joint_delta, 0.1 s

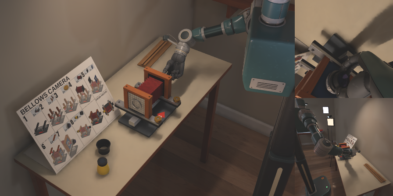R joints -2 57 -20 81 116 -59 83, 434 -269 140, 30 95 -3, -1 -3 -100, 32, tips 14 23 124, 24 70 125, 5 70 125, -10 43 56, -22 42 51. Torso joints 881. Base. Camera 162 1123 1293, 18 -72 -67, -97 -24 0

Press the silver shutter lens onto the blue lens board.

R500500500501499501502486t500506499i499495500m500496499r500500500l500500500
